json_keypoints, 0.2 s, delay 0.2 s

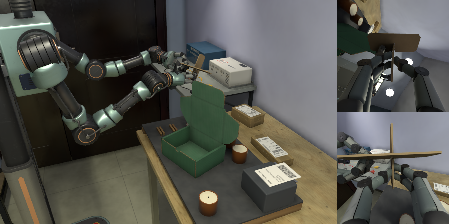R 667 -145 328, 94 31 -16, 31 -95 -2, 0, tips 0 -8 145, 12 7 146, -12 6 146. L 666 -86 359, 21 -98 0, 47 10 87, 0, tips 0 8 144, 12 -7 145, -12 -7 145. Base. Camera 65 -1159 772, 38 80 -47, 90 -44 -3
{"right": {"points": [554.7, -181.5, 347.4, 664.3, -135.4, 328.4, 670.4, -154.4, 328.0], "thumb": [0.0, -7.8, 144.9], "index": [11.5, 7.2, 146.4], "middle": [-11.5, 5.9, 146.1]}, "left": {"points": [640.5, 31.4, 360.0, 670.4, -84.9, 368.2, 660.9, -86.9, 350.7], "thumb": [0.0, 7.7, 143.8], "index": [11.5, -7.2, 145.3], "middle": [-11.5, -6.5, 144.5]}, "base": [0.0, 0.0, 0.000]}

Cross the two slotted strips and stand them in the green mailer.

{"right": {"points": [554.1, -181.4, 347.5, 663.7, -135.2, 328.8, 669.8, -154.3, 328.4], "thumb": [0.0, 14.4, 132.6], "index": [11.5, -12.1, 136.0], "middle": [-11.5, -11.8, 137.4]}, "left": {"points": [649.1, 33.4, 354.6, 677.0, -83.3, 364.6, 667.6, -85.4, 347.0], "thumb": [0.0, -11.9, 132.5], "index": [11.5, 10.7, 135.0], "middle": [-11.5, 5.5, 139.5]}}
